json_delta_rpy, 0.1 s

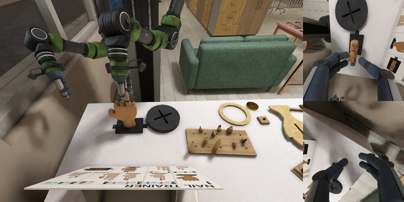R 353 -450 174, 20 7 -98, -92 -33 -21, 25, tips 0 -22 146, 12 21 147, -12 21 147. L 482 -194 226, -11 2 -99, 96 -25 -11, 24, tips 0 20 145, 12 -21 147, -12 -21 146. Camera 920 -194 584, -70 16 -69, 26 97 -3

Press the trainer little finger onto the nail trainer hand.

{"left": {"position": {"x": 3.8, "y": 5.9, "z": 6.0}, "rotation": {"roll": -0.4, "pitch": 0.2, "yaw": 0.5}}}
